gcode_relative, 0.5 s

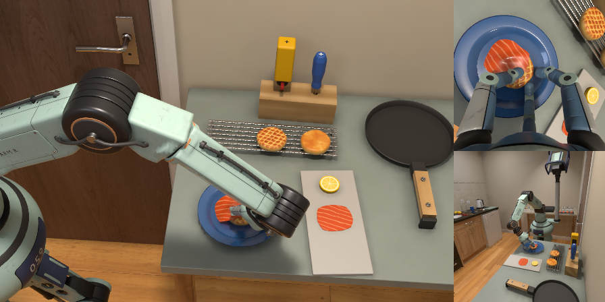R 527 130 37, -22 56 -80, 93 36 -1, 24, tips 0 -20 147, 17 10 146, -18 10 147. Base. Camera 561 -564 1039, -9 64 -76, 99 14 0

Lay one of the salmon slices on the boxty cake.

G91 G1 X-6.3 Y4.3 Z6.7 A-0.1 B-0.1 C0.0 S38.4
M100 (thumb) 0.0 -9.7 -0.1
M100 (index) 7.8 4.2 0.1
M100 (middle) -6.8 4.6 -0.1
